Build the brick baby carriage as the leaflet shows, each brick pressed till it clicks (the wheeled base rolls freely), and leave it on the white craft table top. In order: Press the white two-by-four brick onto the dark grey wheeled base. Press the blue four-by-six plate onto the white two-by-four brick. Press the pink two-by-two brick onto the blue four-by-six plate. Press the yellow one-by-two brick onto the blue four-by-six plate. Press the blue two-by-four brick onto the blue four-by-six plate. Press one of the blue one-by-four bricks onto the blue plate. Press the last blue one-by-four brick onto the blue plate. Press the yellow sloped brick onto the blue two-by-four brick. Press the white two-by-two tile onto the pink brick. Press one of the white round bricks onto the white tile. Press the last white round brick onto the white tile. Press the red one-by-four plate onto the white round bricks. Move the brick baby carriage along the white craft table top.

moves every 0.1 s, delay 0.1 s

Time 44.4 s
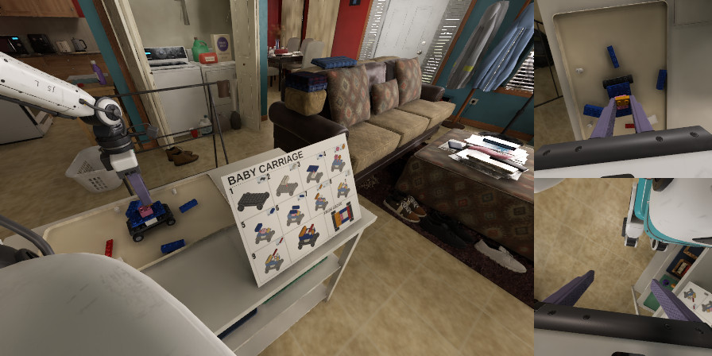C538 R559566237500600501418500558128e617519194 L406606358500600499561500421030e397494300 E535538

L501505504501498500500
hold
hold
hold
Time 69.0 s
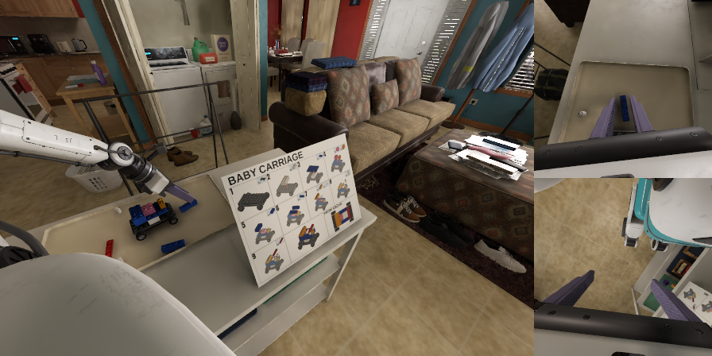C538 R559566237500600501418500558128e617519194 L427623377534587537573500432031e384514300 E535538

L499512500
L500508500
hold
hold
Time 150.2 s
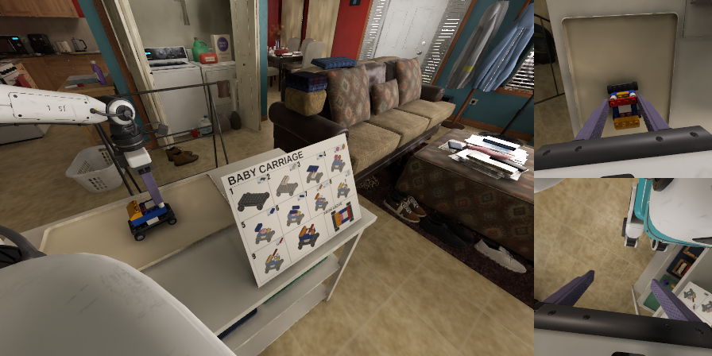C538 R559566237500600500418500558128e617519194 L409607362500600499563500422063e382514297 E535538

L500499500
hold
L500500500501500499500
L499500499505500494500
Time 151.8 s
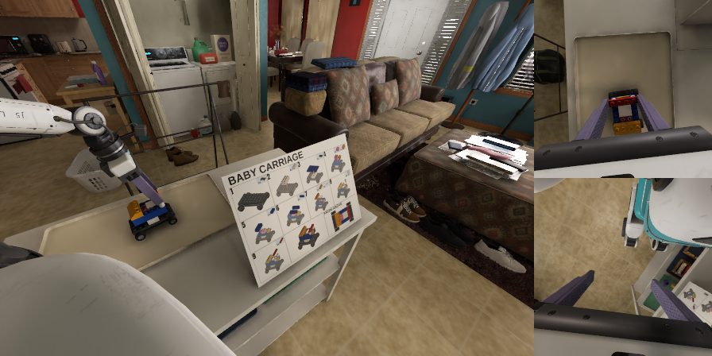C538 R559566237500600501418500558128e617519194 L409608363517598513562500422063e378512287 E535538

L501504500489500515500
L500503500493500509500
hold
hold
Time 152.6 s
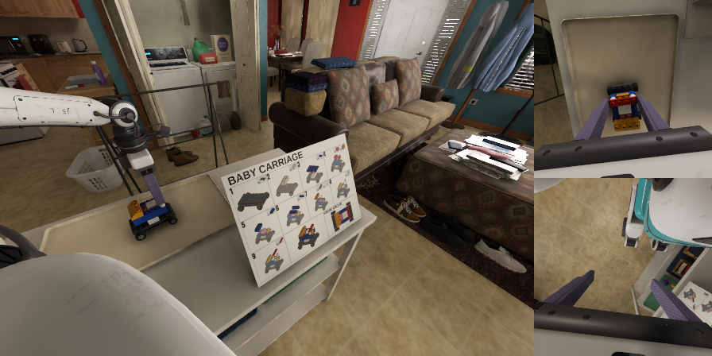C538 R559566237500600501418499558128e617519194 L409609363500600500563500422063e382516298 E535538

L500505499500500500514
hold
hold
hold
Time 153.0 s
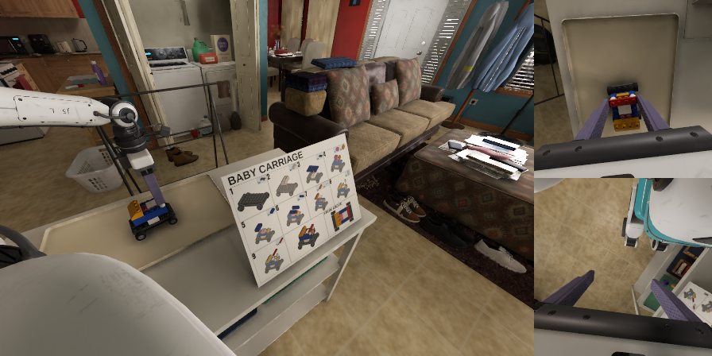C538 R559566237500600501418500558128e617519194 L409609363500600500563500422063e382516298 E535538

L500504500
hold
hold
hold
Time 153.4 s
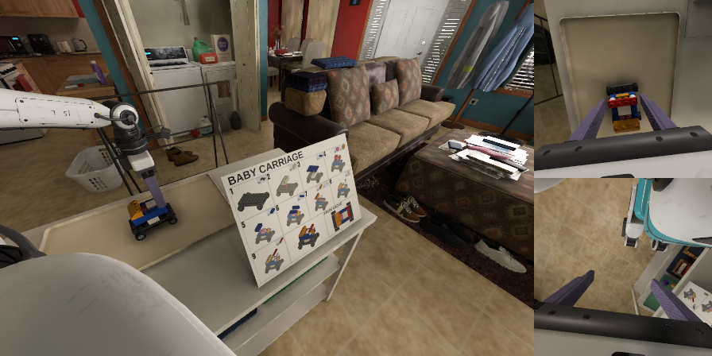C538 R559566237500600501418500558128e617519194 L409610362500600500563500422077e382516298 E535538

hold
L498491499500500500505
L495483497
L489482491
L483487486
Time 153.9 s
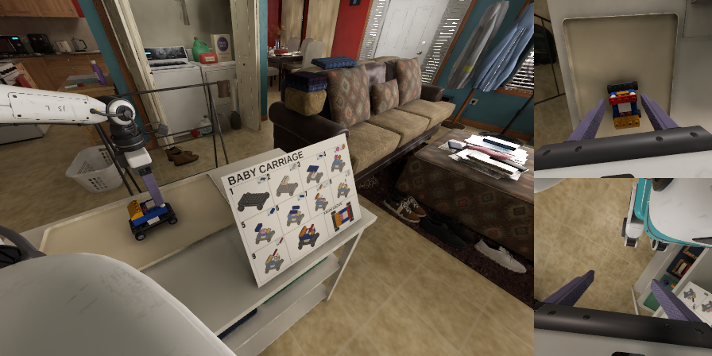C538 R559566237500600501418500558128e617519194 L408605361500600500563500422082e381512295 E535538

L482502486
L484516488500499500500
L489518492
L494513495
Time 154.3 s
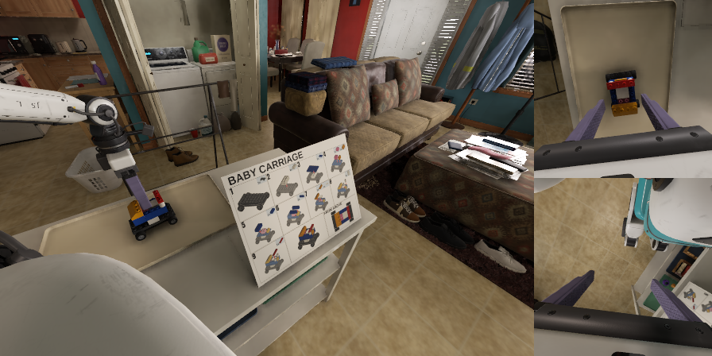C538 R559566237500600500418500558128e617519194 L401608356500600500563500423082e381509290 E535538

L498507498
L499502499
hold
hold
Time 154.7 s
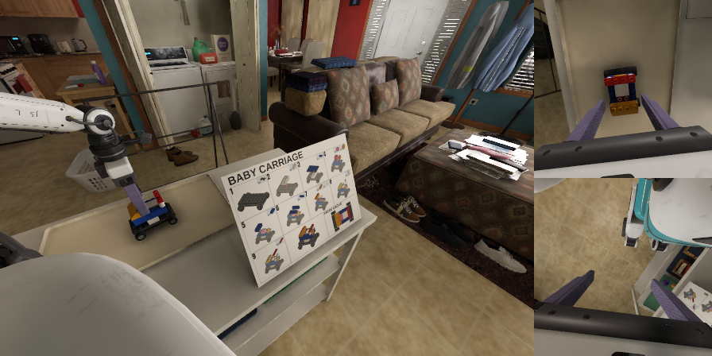C538 R559566237500600500418500558128e617519194 L399610355500600500563500423082e380509290 E535538

L501511500500501499500
L501522501
L500524501
L500520500
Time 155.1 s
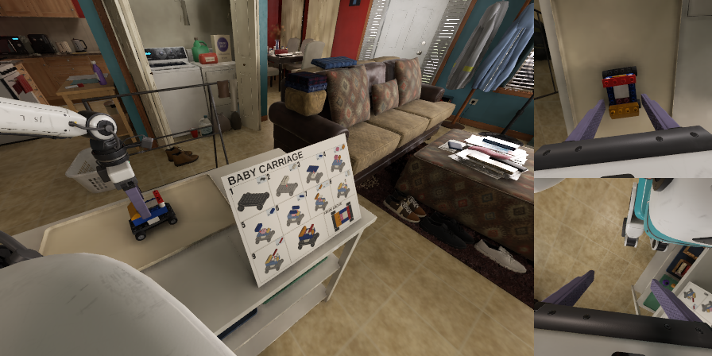C538 R559566237500600501418500558128e617519194 L400615355501600500563500422082e380512292 E535538

L500512499
hold
hold
hold
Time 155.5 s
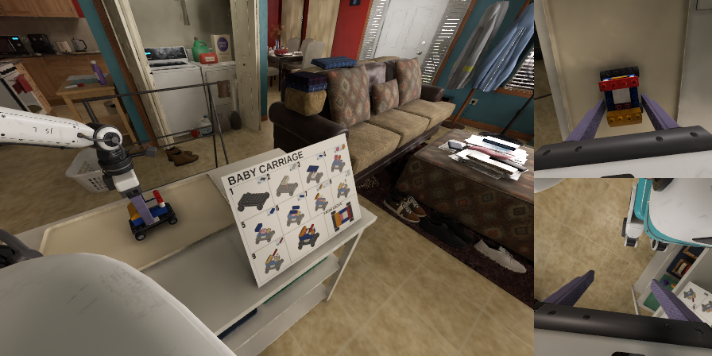C538 R559566237500600501418500558128e617519194 L400620355501600500563500422082e380514294 E535538

L500500500500500500460
L500500500500500500460
L500500500500500500460
hold
L500500500500500500460
L500500501500500500490
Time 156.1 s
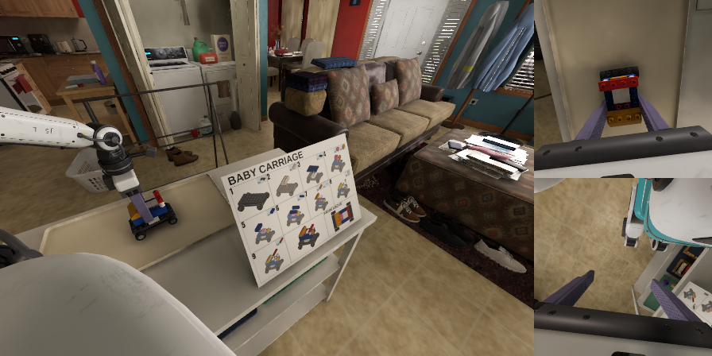C538 R559566237500600501418500558128e617519194 L400620355501600500563500422063e380514294 E535538

L500500501500500500490
L500500500500500500490
hold
hold
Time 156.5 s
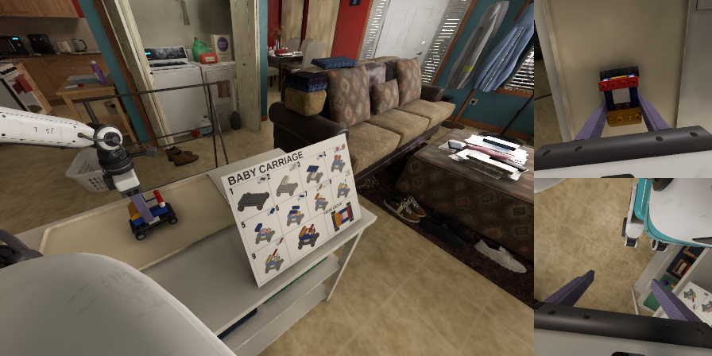C538 R559566237500600501418500558128e617519194 L400620355501600500563500422063e380514294 E535538

hold
hold
hold
L500504500
L500508500
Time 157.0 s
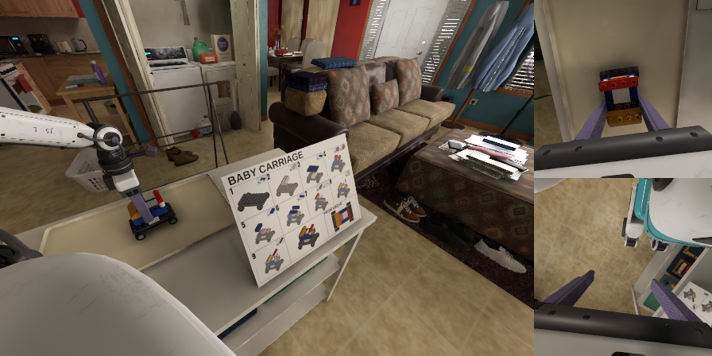C538 R559566237500600501418500558128e617519194 L400620355501600500563500422063e380514294 E535538

L500509500
hold
hold
hold
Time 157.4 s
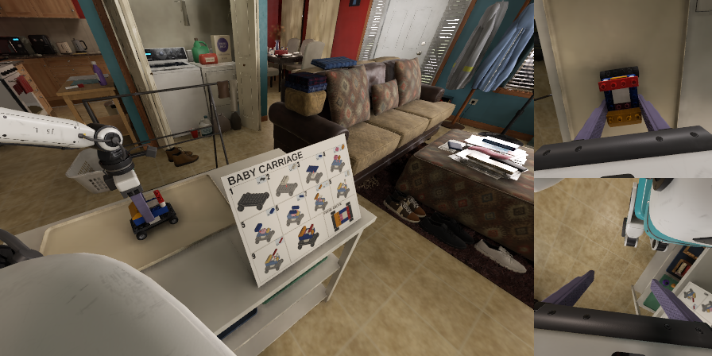C538 R559566237500600501418499558128e617519194 L400620356501600501563500422063e380514294 E535538

R499497501 L498507499
R499491501e500491500 L498501499e499496501
R499482501e500483500 L499491499e499487501
R500476501e500478501 L500479500e500480500
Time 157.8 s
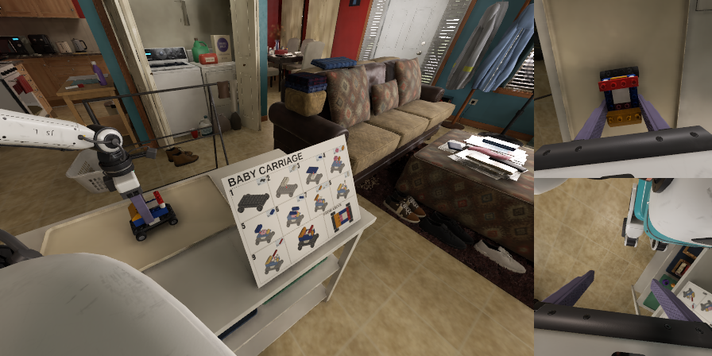C538 R559565237500600500418500558128e617519194 L400622355501600500563500422063e380515294 E535538

R501476500e500478501 L500474500e500478499
R500478499e500479500 L500476500e500478499
R500481500e500480500 L500480500e500480500
R500486500e501482499 L500485500e500482501
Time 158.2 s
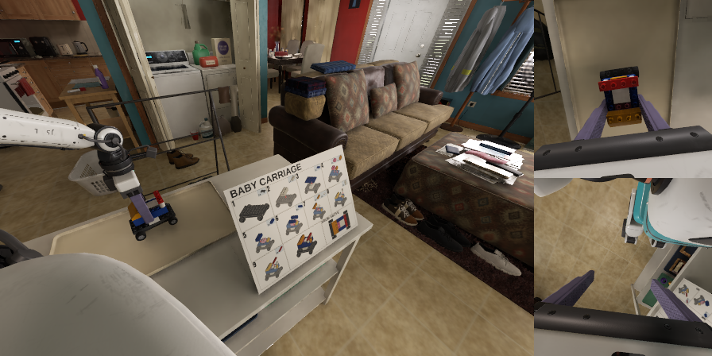C538 R559564237500600501418500558128e617520194 L400621355501600500563500422063e380516294 E535538

R500493500e501489499 Le500489502
hold
L500500500
R500500500
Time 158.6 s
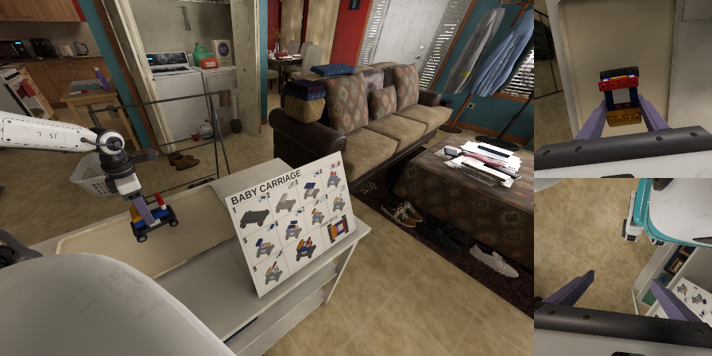C538 R559566237500600500418500558128e617519194 L400623355500600500563500422063e380516294 E535538

hold
hold
L508499493
L517499484
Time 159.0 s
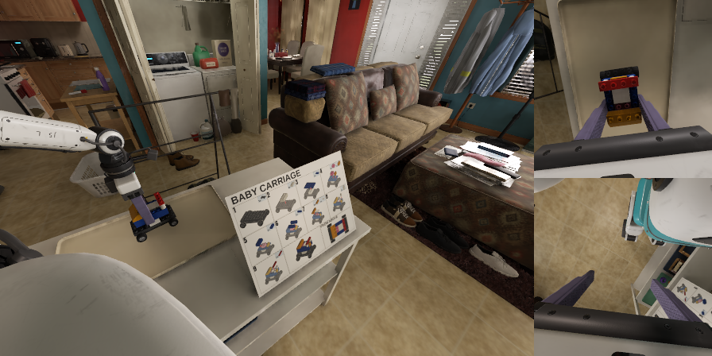C538 R559566237500600500418500558128e617519194 L400623355501600500563500422063e380515294 E535538

L527499475
L534499469
L537500466
L538501465
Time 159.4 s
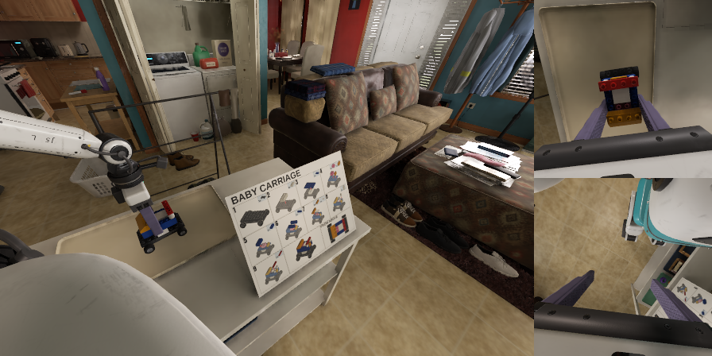C538 R559566237500600500418500558128e617519194 L415623341500600500563500422063e381509292 E535538

L538503465
L538507466
L537511466e500513511
L536514467
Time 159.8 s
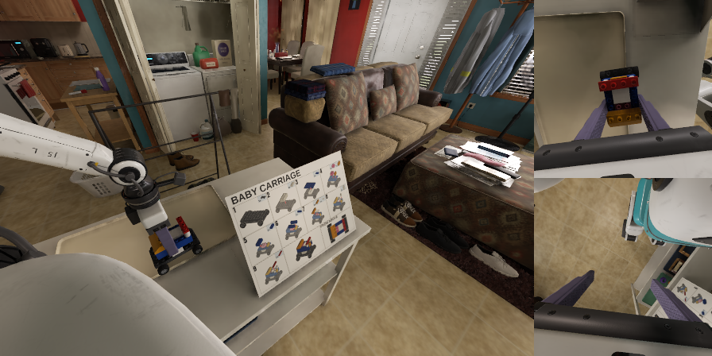C538 R559566237500600500418500558128e617519194 L429625328500600500562500422063e383508293 E535538

L533516471
L528517475
L519515483
L510514491
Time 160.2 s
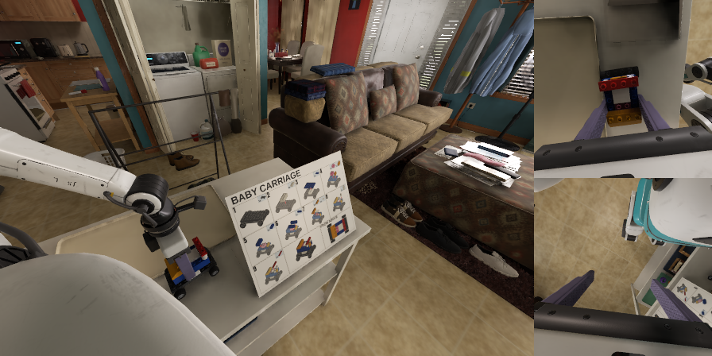C538 R559566237500600501418500558128e617519194 L442632316500600500562500422063e382520300 E535538

L503512497
L500510499500501500500
L500505500
hold
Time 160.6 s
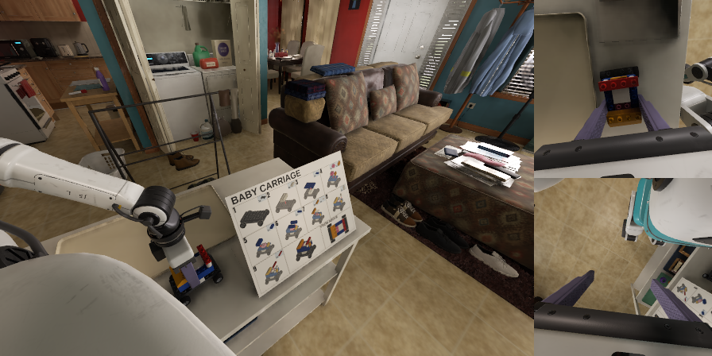C538 R559566237500600501418500558128e617519194 L443637315501600500562500421063e382527303 E535538

hold
L500501500500500500523
hold
hold
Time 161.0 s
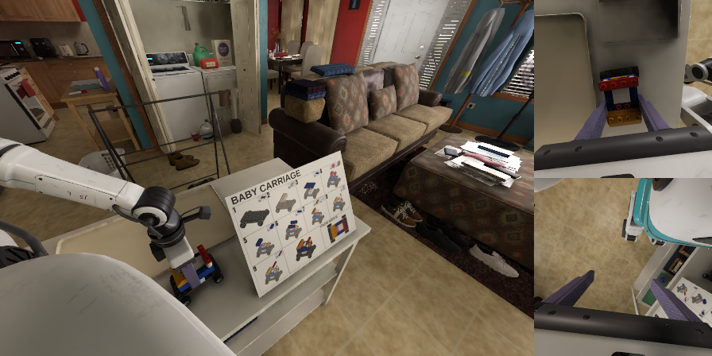C538 R559566237500600501418500558128e617519194 L443637315501600500562500421063e382527304 E535538

hold
hold
hold
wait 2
L500491500
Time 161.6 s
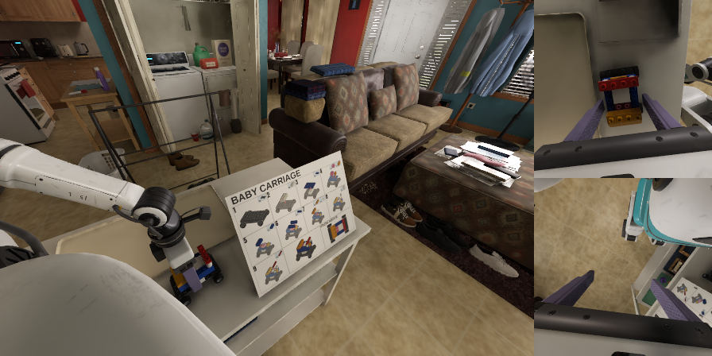C538 R559566237500600501418500558128e617519194 L443637315501600500562500421086e382527304 E535538

L500480500
L499467501
L497458502
L488456508
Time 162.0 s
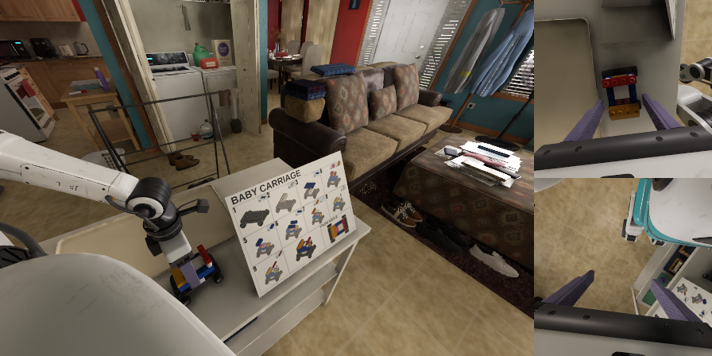C538 R559566237500600500418500558128e617519194 L443627315501600500562500421086e382515298 E535538

L479459513
L477466515
L480475514
L485484510
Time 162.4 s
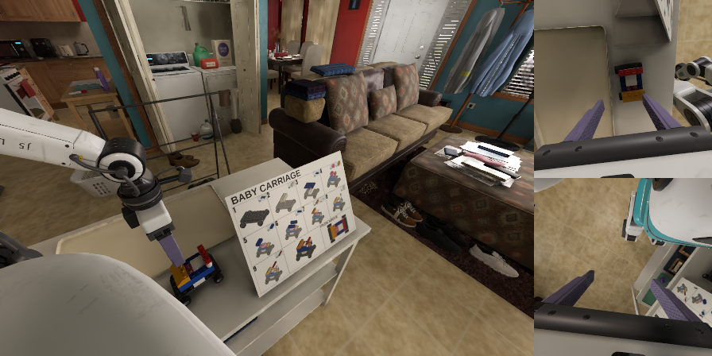C538 R559566237500600500418500558128e617519194 L435610321501600501562500421086e382502284 E535538

L490490506
L495495503
hold
hold
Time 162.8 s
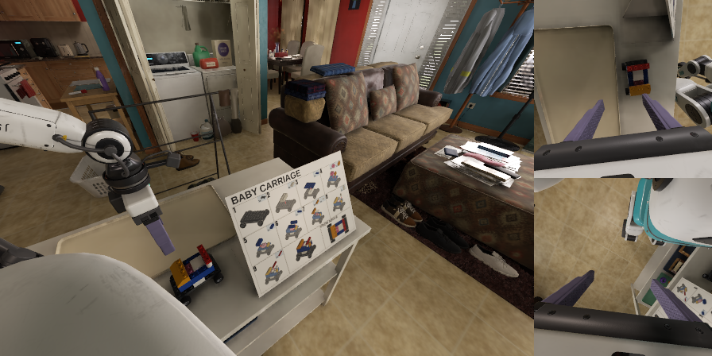C538 R559566237500600501418500558128e617519194 L431606323501600500562500421086e382500281 E535538

hold
L500500500
hold
hold
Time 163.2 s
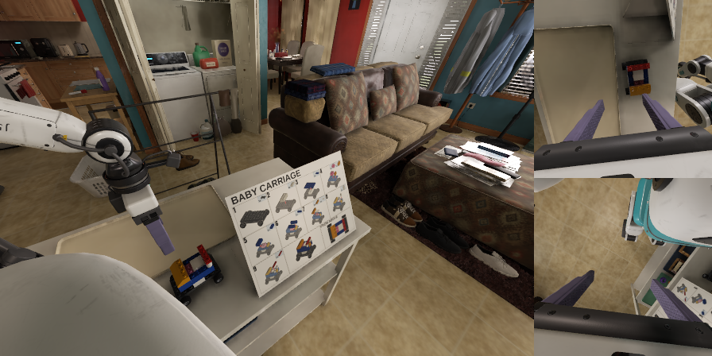C538 R559566237500600501418500558128e617519194 L431606323501600500562500421086e382500281 E535538

hold
hold
hold
hold
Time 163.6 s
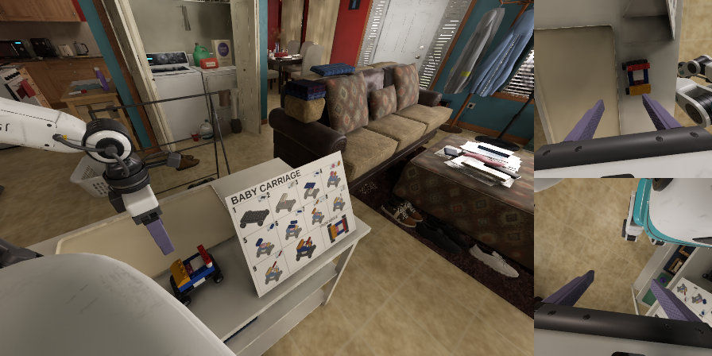C538 R559566237500600501418500558128e617519194 L431606323501600500562500421086e382500281 E535538

done
